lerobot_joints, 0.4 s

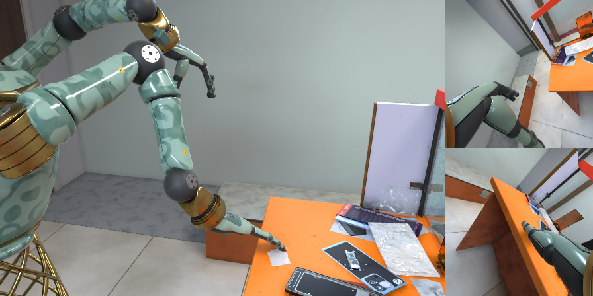R joints 117 -16 -25 126 -15 42 46, 383 -261 650, 1 -1 -100, 94 -35 1, 25, tips 47 87 63, 22 121 81, 4 128 86. L joints 131 -2 81 72 97 82 -106, 423 -55 927, 0 0 -100, -100 0 0, 81, tips 13 10 103, 18 -89 104, 3 -89 105. Torso joints 491. Camera 36 -700 1070, 55 77 -33, 81 -59 -1
{"right_j1.pos": 117.1, "right_j2.pos": -15.5, "right_j3.pos": -24.8, "right_j4.pos": 125.6, "right_j5.pos": -15.3, "right_j6.pos": 41.8, "right_j7.pos": 46.0, "right_grip.pos": 31, "right_thumb_x.pos": 46.7, "right_thumb_y.pos": 87.3, "right_thumb_z.pos": 62.5, "right_index_x.pos": 22.4, "right_index_y.pos": 121.4, "right_index_z.pos": 80.6, "right_middle_x.pos": 4.0, "right_middle_y.pos": 127.9, "right_middle_z.pos": 86.0, "left_j1.pos": 131.3, "left_j2.pos": -2.4, "left_j3.pos": 80.6, "left_j4.pos": 72.5, "left_j5.pos": 96.9, "left_j6.pos": 82.1, "left_j7.pos": -106.0, "left_grip.pos": 100, "left_thumb_x.pos": 12.7, "left_thumb_y.pos": 10.3, "left_thumb_z.pos": 103.3, "left_index_x.pos": 17.8, "left_index_y.pos": -89.0, "left_index_z.pos": 104.3, "left_middle_x.pos": 3.5, "left_middle_y.pos": -89.5, "left_middle_z.pos": 105.3, "t1.pos": 491.5}

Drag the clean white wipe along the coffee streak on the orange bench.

{"right_j1.pos": 117.3, "right_j2.pos": -15.5, "right_j3.pos": -23.8, "right_j4.pos": 123.1, "right_j5.pos": -16.3, "right_j6.pos": 38.6, "right_j7.pos": 46.6, "right_grip.pos": 28, "right_thumb_x.pos": 46.8, "right_thumb_y.pos": 87.7, "right_thumb_z.pos": 62.7, "right_index_x.pos": 22.5, "right_index_y.pos": 122.0, "right_index_z.pos": 80.4, "right_middle_x.pos": 8.0, "right_middle_y.pos": 124.4, "right_middle_z.pos": 90.4, "left_j1.pos": 131.2, "left_j2.pos": -2.5, "left_j3.pos": 80.5, "left_j4.pos": 72.1, "left_j5.pos": 96.9, "left_j6.pos": 82.1, "left_j7.pos": -106.2, "left_grip.pos": 100, "left_thumb_x.pos": 12.7, "left_thumb_y.pos": 10.3, "left_thumb_z.pos": 103.3, "left_index_x.pos": 17.8, "left_index_y.pos": -89.0, "left_index_z.pos": 104.3, "left_middle_x.pos": 3.5, "left_middle_y.pos": -89.5, "left_middle_z.pos": 105.3, "t1.pos": 491.3}
